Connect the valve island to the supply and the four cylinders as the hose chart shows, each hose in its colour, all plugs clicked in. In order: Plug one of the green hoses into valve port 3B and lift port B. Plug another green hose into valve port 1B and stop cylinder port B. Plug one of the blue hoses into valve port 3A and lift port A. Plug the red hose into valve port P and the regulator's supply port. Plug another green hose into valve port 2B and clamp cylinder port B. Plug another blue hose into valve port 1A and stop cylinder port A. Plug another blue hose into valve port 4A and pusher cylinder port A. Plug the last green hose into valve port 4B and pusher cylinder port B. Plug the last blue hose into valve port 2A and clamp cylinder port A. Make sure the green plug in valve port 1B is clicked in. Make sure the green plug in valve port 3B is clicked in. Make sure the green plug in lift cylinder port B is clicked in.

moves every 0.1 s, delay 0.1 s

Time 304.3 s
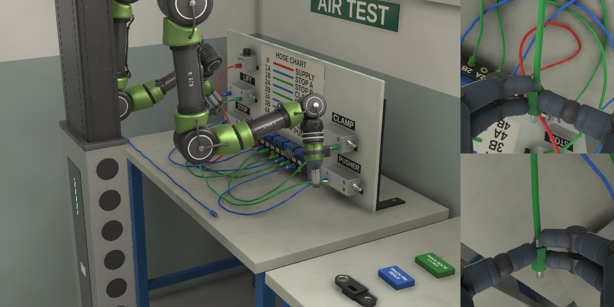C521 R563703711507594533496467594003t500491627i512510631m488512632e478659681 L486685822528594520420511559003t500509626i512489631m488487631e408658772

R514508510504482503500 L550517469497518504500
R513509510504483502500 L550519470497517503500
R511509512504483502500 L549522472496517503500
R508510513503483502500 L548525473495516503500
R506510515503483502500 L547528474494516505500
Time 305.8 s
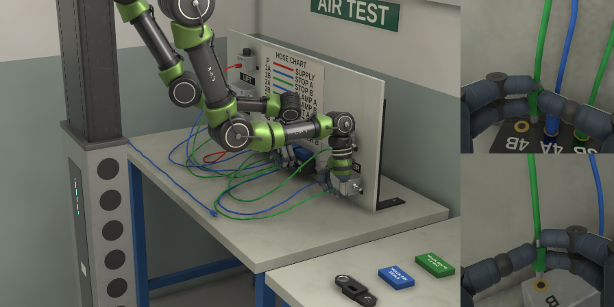C521 R576720734479590538454457577003t500491627i512510631m488512632e500654691 L544725791505599490456511589003t500509626i512489631m488487631e465647778

R502504505 L508507495
R501501503
hold
L499500500
hold
R499499500500500501500
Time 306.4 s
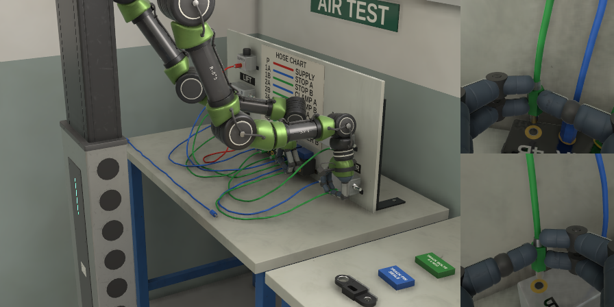C521 R577722735480590538454457577003t500491627i512510631m488512632e501653692 L547727790506599489455512589003t500509626i512489631m488487631e468645777

hold
hold
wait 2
R498499500 L498499501
R497499500
L498499501
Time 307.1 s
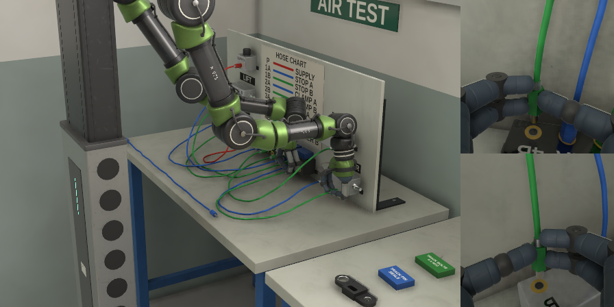C521 R577722735479590538454456577003t500491627i512510631m488512632e502653692 L547727790506599489455512589003t500509626i512489631m488487631e468645777

L498499500
hold
hold
R502499500501499498500 L502499502500501500500
R504499500502498497500 L505499503
R506499501 L506498504
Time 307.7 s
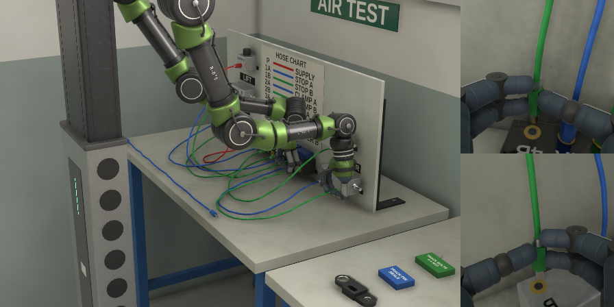C521 R577722735480590539453456576003t500491627i512510631m488512632e501653692 L548727791506599489456512589003t500509626i512489631m488487631e469645778

R505499502501499498500 L506498503
R505499503 L505499503
R504499503 L504499503
R504499503 L503499503
R504499502 L504498503
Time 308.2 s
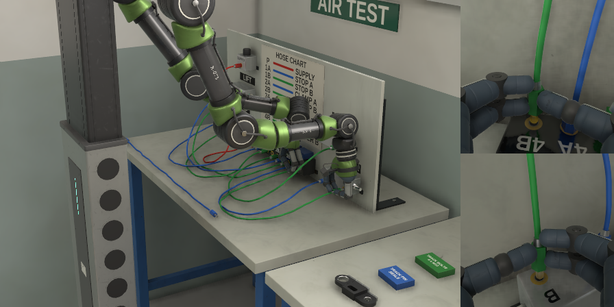C521 R580722736481590540451456576003t500491627i512510631m488512632e503653693 L550727792506599489456512589003t500509626i512489631m488487631e472643778

R503499502 L503498503
R503498502 L502499502
L502498502
hold
hold
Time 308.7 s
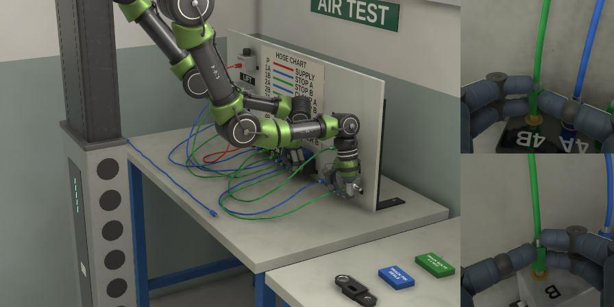C521 R580722736481590539451456576003t500491627i512510631m488512632e504652693 L551727792505599489456512589003t500509626i512489631m488487631e474642778

hold
R502498503 L502498503501500499500
R504499504501500499500 L504498504501500498500
R507498505 L507498505
R509498506 L509497506
R510497507 L510497507
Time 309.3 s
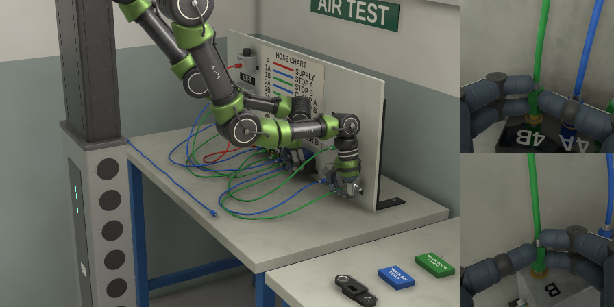C521 R581722737481590540451456575003t500491627i512510631m488512632e506652694 L552727793506599490457512589003t500508626i512489631m488487631e475641779

R512497508 L511497508
R512497508 L512496508
R512497508 L512496507
R508498506 L510497506
R507497505 L507497505
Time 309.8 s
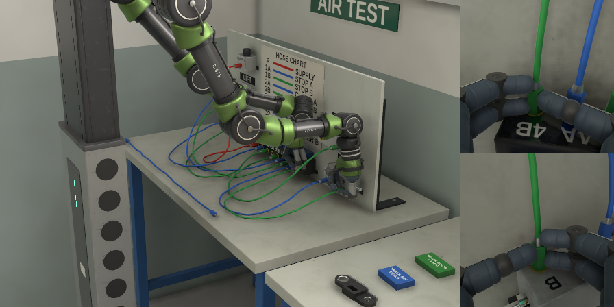C521 R583722738480590540451456575003t500491627i512511631m488512632e508650695 L553727794506599490457512589003t500508626i512489631m488487631e478638779

R503498503 L503497503
R499498501 L500497501
R497499500500500499500 L498498500
R496499500 L496498500
hold
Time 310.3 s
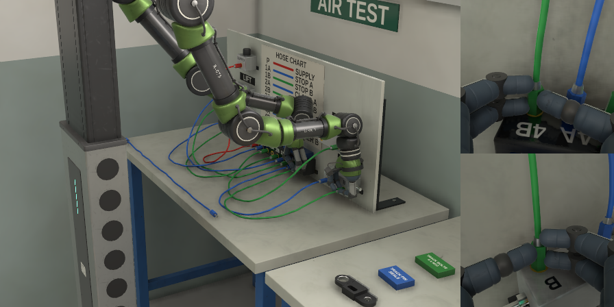C521 R583722738481590540451456575003t500491627i512511631m488512632e506651694 L553727794506599490456512589003t500508626i512489631m488487631e476640779

L497498500
R497499500
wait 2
Rt500513492i500487492m500485491 Lt500488492i500513492m500514491
R498499500t500503497i500496496m500494495 Lt500497498i500505496m500506495
R497499500t500492502i500506499m500504498 Lt500508502i500495499m500497498
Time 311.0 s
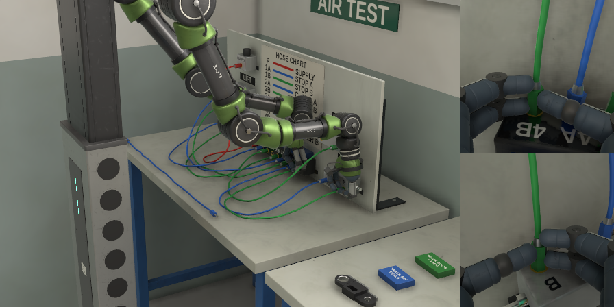C521 R583722738481590540451456575003t500491627i512511631m488512632e505652694 L553727794507599490456512589004t500509626i512489631m488487631e475641779

Rt500488503i500509500m500507499 Lt500512503i500491499m500493499
R497497498t500487503i500510500m500508499 L495496500t500514504i500490500m500493499
R498494497t500491502 L495492500t500509503i500494501
R497489493t500497501i500503500m500503500 L491485500t500507502m500498500
R495484490 L485477500t500505502
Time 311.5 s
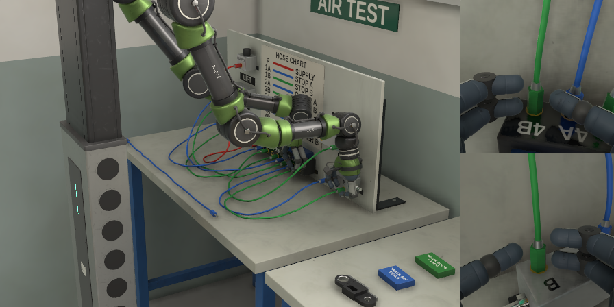C521 R582720736481590540451456575026t500478629i512520630m488520630e504652693 L552724793507599490456512589025t500522630i512480630m488480630e472643779

R491477484t500501500 L472469501t500501500
R486472478500501500500i500499500 L459465503t500499500
R481470474499504500500 L448467506500498500500t500498499
R477472473499508501500 L443470510500496500500
R475476474498512501500 L441475513500493500500
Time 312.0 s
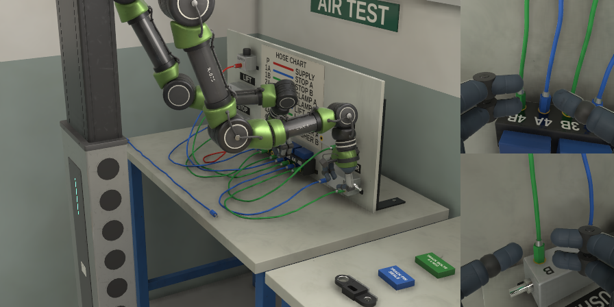C521 R576709727483590540454457578025t500478630i512520630m488520630e496655688 L535711795508599490455512588025t500522629i512480631m488480630e452653778

R474480476498514502500 L441479516500490499500t500499500
R472484479498515502500 L440482519501487497500
R470487483498515502500 L440485520501486494500
R468490486497515502500 L441487521502485492500
R467493488497515502500 L442490522502485493500
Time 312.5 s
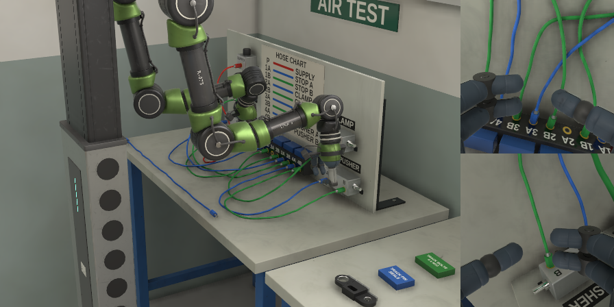C521 R565702718491591540474459587024t500478630i512520630m488520630e484658683 L510703803516599493440515579024t500521629i512480631m488480630e428659777

R466495491497516502500 L444492524502484495500
R467498494498516501500 L445495526501483497500
R468500496498516501500 L447497527501483499500
R468502498498516501500 L449499528500483500500
R468503499499516500500 L451501530500483502500
